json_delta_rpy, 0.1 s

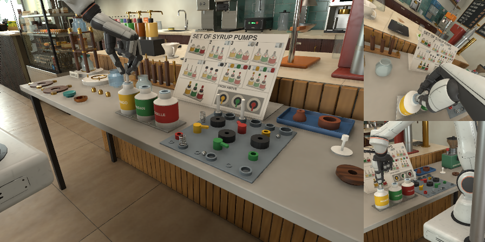R 589 99 164, 1 2 -100, 78 -62 0, 1, tips 21 54 176, 34 75 178, 9 77 177, -14 61 80, -31 59 72. Base. Camera 19 -576 338, 73 55 -41, 59 -81 -4

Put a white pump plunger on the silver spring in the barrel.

{"arm": {"position": {"x": 0.1, "y": 0.0, "z": -2.1}}}
